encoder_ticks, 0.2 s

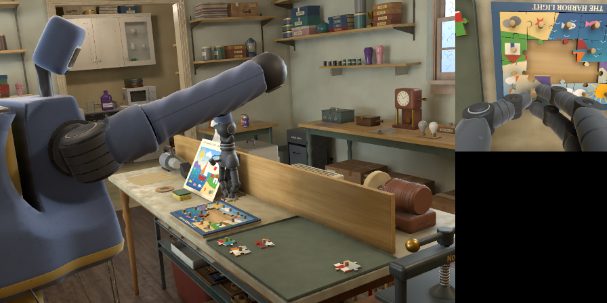R joints 109 15 -111 101 -71 14 97, 736 43 124, 0 0 -100, 22 98 0, 0, tips 0 -11 176, 15 16 178, -15 8 177. Torso joints 641. Base. Camera -372 -1386 656, 60 78 -20, 78 -62 -8
3284,2220,782,3194,1245,2210,3156,0,0,-11,176,15,16,178,-15,8,177,641,0,0,2048

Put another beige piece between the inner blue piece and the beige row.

3266,2155,787,3146,1254,2207,3166,0,0,-7,174,15,11,176,-15,7,176,641,0,0,2048
